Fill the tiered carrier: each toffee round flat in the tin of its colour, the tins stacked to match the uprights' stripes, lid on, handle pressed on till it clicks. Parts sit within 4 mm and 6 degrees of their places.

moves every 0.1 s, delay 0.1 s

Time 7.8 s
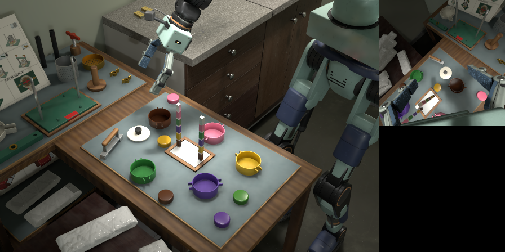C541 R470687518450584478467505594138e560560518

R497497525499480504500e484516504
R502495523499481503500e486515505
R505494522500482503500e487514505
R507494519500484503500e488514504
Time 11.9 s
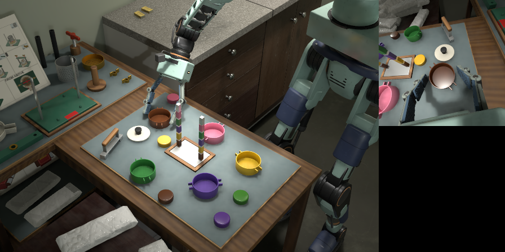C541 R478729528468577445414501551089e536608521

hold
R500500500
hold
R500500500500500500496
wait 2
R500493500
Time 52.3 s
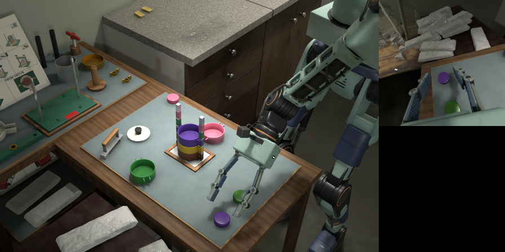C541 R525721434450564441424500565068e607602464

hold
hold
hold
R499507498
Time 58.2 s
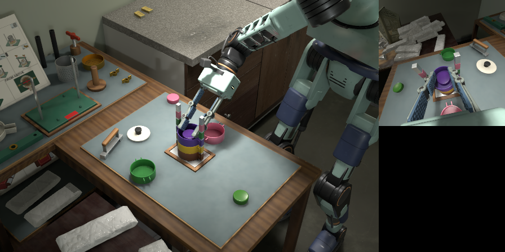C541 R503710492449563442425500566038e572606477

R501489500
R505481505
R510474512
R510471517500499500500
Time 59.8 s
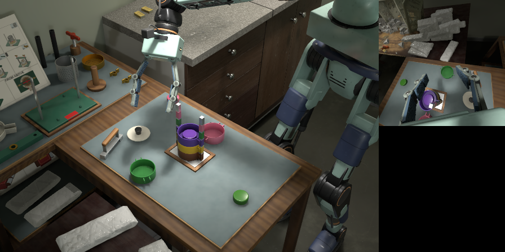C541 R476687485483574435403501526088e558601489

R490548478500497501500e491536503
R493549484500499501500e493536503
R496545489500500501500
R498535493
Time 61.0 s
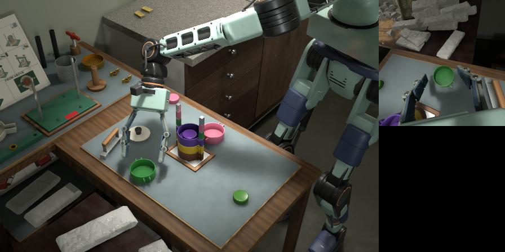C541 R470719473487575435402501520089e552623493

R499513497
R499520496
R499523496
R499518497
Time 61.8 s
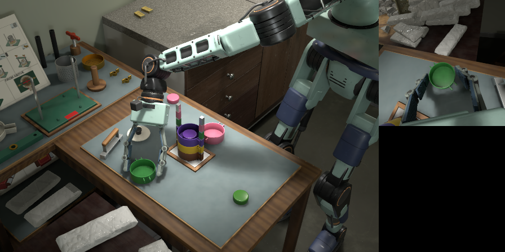C541 R470729471488575435402501519080e551630496

hold
hold
R500501500500500500496
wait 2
R500494500
R501486501
R502472501500499500500
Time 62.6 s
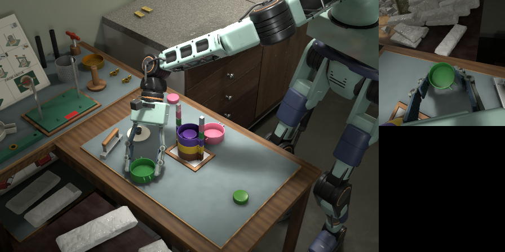C541 R470728471488575435402501520070e551630496

R505461503500497500500
R510455506500495500500e506473491
R515453510500492500500e506474493
R520454512500490499500
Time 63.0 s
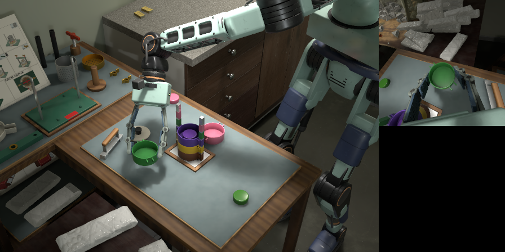C541 R473711473490575435401500515070e553619492

R523457515500488499500
R528460518500486499500
R531462520500485499500
R533467522500484499500
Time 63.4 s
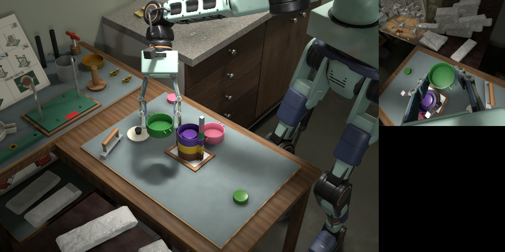C541 R482694479501575434400500499070e555608490

R534475523500484499500e501477506
R530489521500487499500e498474511
R525500517500490499500e497484509
R517505512500493499500e497495505
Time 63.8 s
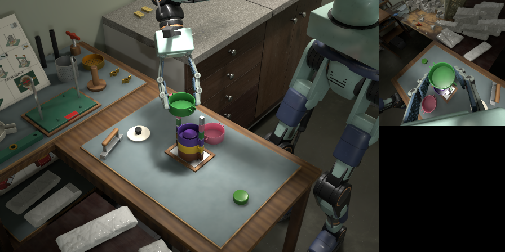C541 R496684488514575436402500479070e556597492

R510505506500495500500
R505503504
hold
R501501501
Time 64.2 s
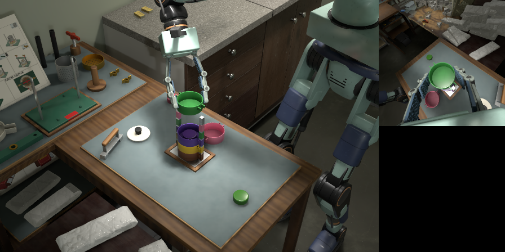C541 R501685492519575437404500471070e556596493

hold
R500500500
hold
R500501500
R500506500
R500513500
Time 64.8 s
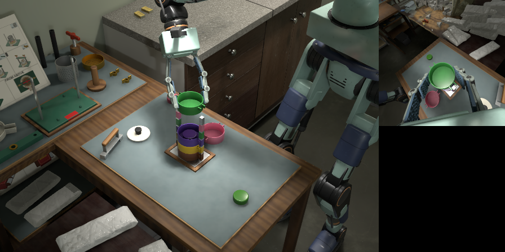C541 R501686492519575437404500471070e556596493

R500518500
R500521500
R500524500
R499526500
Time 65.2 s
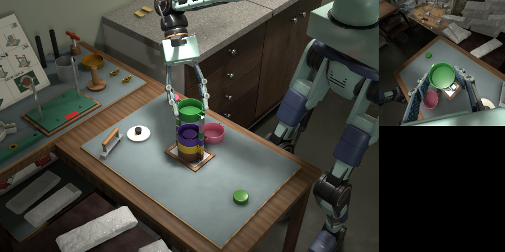C541 R502693492519575437404500471070e554600493

R500526500
R500523500e497516500
R500518500e498515499
R500512500500500500510
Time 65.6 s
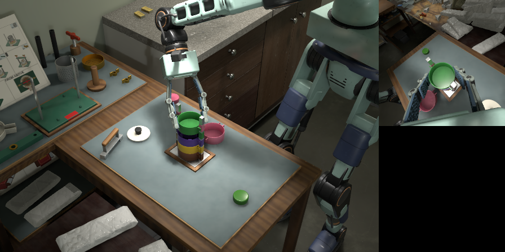C541 R502703492519575437404500471070e552607494

R500506500
hold
hold
hold
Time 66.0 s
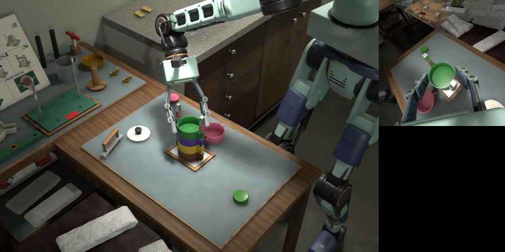C541 R502708492519575436404500471080e551610494

hold
R499493502
R499484504
R498472507500501500500
R498462507
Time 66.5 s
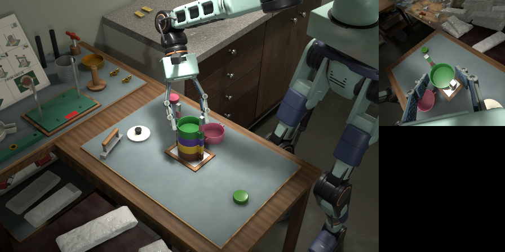C541 R501704493519575436404500471080e552608494

R499459502500503500500
R501462493499506499500e513475494
R504473481498509499500e519479488
R506485470498512500495e524482483
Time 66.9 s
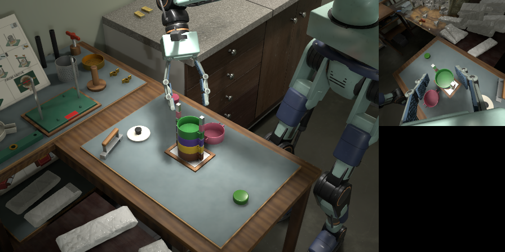C541 R501687493516575435403500477080e555596493

R510499460497515500500e530485478
R513509455497517499500e533490476
R517517457497518499500e535494476
R520522462497518500500e535497478
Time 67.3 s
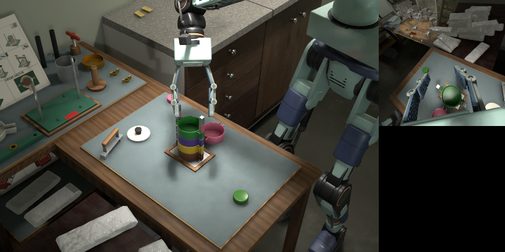C541 R505686477501572431400500499075e568590484

R524525468497518501500e536499479
R527528472497518501500e536502480
R530532476497518501500
R531534479497517501500
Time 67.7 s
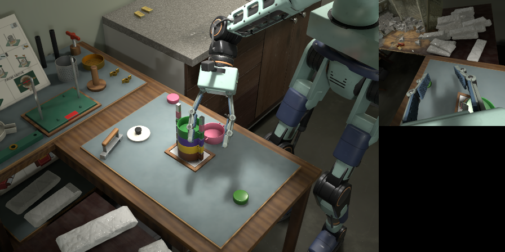C541 R515697462481569430403500526075e584590475

R532535482497518501500
R532534484498518501493
R529531487498515501500
R523525490498512502500
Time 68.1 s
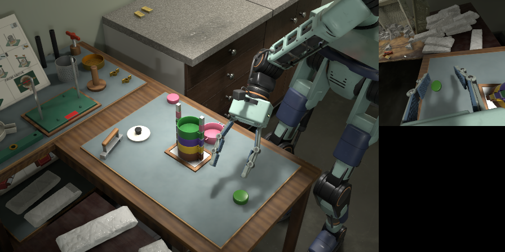C541 R530712454462566435414501551075e599596467

R515517493499509501500
R509510495499505500500
R504505497500502500500
R502502499500501500500
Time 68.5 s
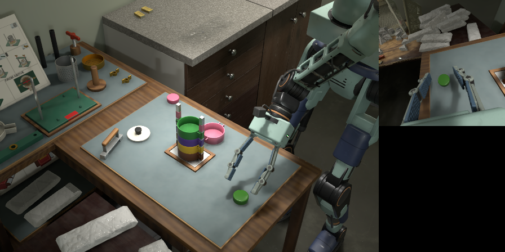C541 R537720451452564440422501563068e609601464

hold
hold
hold
R499507499
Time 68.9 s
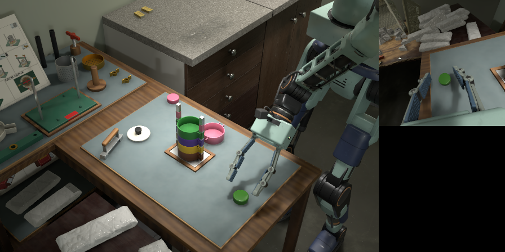C541 R538721451451564440423501563068e610602464

R498514498
R498515498
R498511498500500500468
R499507498
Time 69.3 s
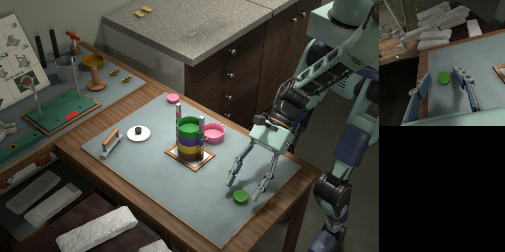C541 R537726450451564440423501564068e609606463

hold
R500501500
hold
hold
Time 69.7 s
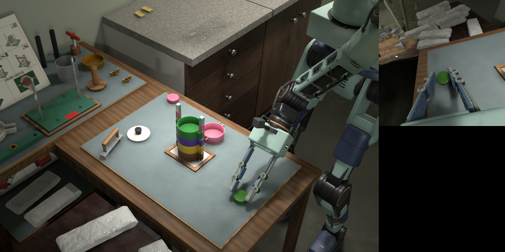C541 R537727450451564440423501564038e609608463

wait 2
R500493500
R500484502
R500474512
R500468522
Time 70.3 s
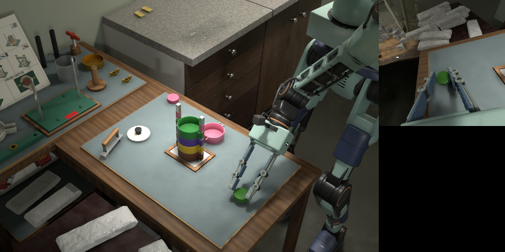C541 R537724450451564440423500563038e610605463

R500468535500501500500
R499473544
R497477548e479493505
R493480549e471500506
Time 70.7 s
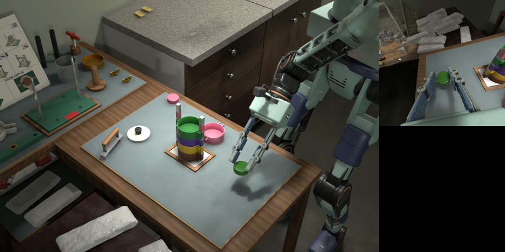C541 R537711464451564441423500564038e607596466

R487480548499501500500e467502507
R480479546e463501509
R473478542500501500500e462499513
R467479537
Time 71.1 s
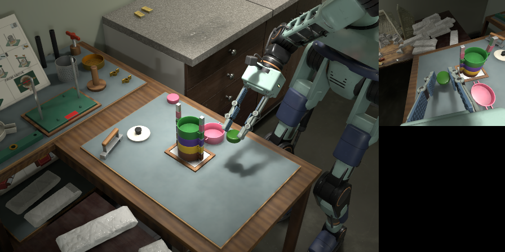C541 R531701485450564441424501565038e594595469

R462481529500501500500
R459485520
R462492507500501501500
R467499495
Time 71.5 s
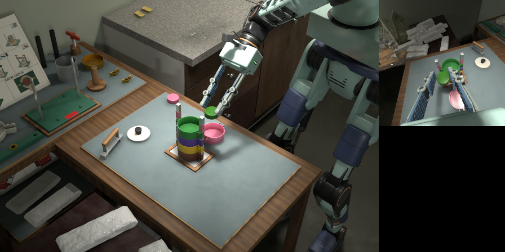C541 R515693498450564441424501565038e579594476

R478502490
R488503491
R495502494
hold
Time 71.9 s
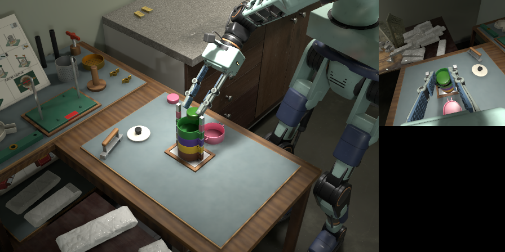C541 R505693496450564442425501566038e576594477

R500500499
hold
hold
hold
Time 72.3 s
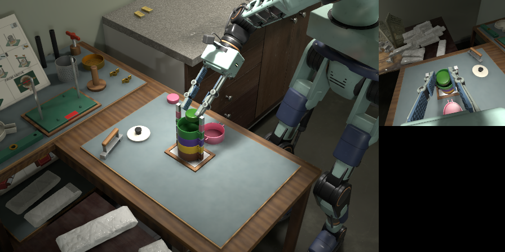C541 R505694495449564442425500566038e577594477

R498506498
R496513496
R495518495500501500500
R496518495
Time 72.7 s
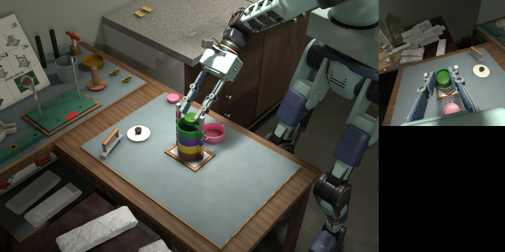C541 R503697493449564442425500566038e576596477

R498515497
R499509499
R500505500
R500502500500500500503
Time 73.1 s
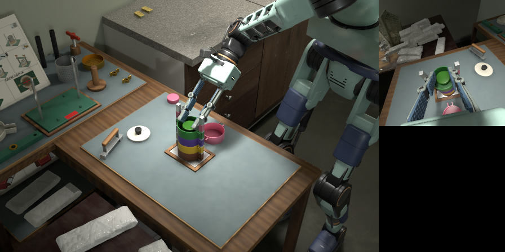C541 R503703492449563442425500567038e575601476

R500501500
hold
hold
R500500500500500500497
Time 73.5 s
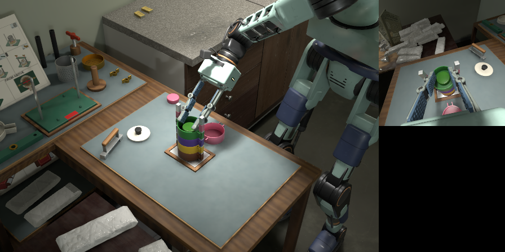C541 R503703492449563442425500567041e574601476

hold
hold
hold
R500496500
R501489500
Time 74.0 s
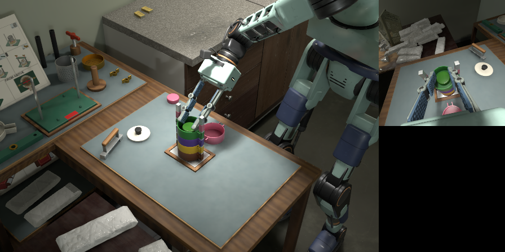C541 R503703492449563442425500567038e574601476

R504482504
R509475511
R514477516501501499500
R517488517501503499500
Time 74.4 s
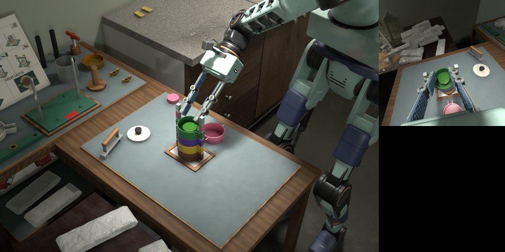C541 R504697494449563442425500567038e576595477

R517502517502507498507
R516514516503512496500
R516522515504515495523
R515528514505516494500
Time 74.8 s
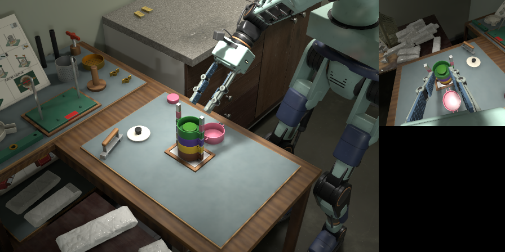C541 R512695502445567450433500574045e580592476

R514532513505516494532
R514532511504517494500
R513530510504516493516
R511526509503513494500
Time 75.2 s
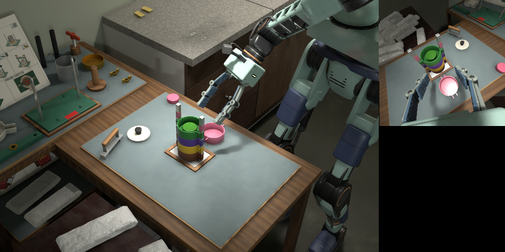C541 R518708508441575469454500589083e587595471

R508519507502510496500
R506512504501506497500
R503507502501503498500
R501503501501502499500
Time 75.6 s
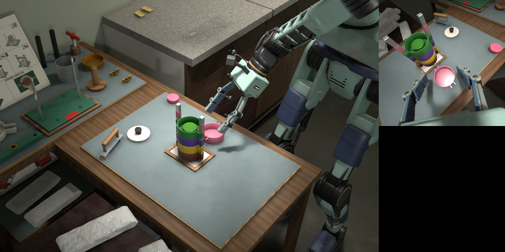C541 R522717511442579480468500595089e589597470

R500501500
hold
R500500500
hold
hold
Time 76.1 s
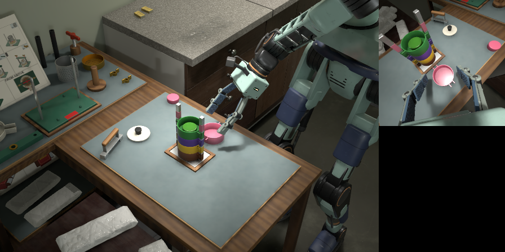C541 R523718511443580482470500595089e589597470

R499506499
R497513499
R496520499
R496523499
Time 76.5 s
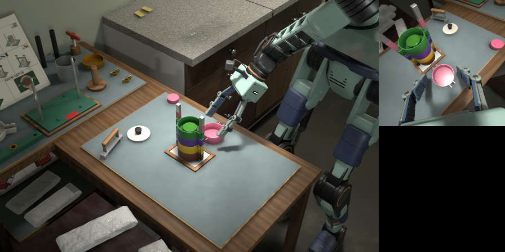C541 R522722511443580482470500595089e589600469

R497519500
R498512500500500500478
R499505500
R500502499
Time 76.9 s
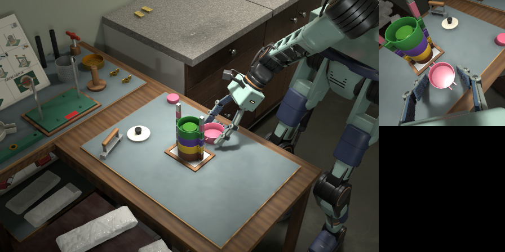C541 R521729511443580482470500595085e587608469

R500501500
hold
hold
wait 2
R500494500
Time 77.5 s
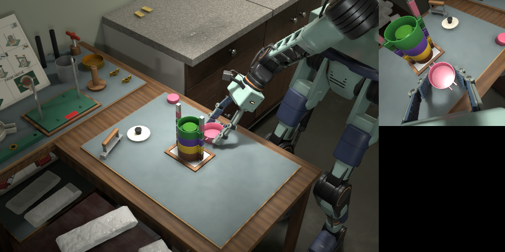C541 R521729511443580482470500595070e587609469

R499486500500499500500
R495474502500495500500
R490465505500491500500
R485461507500487500500
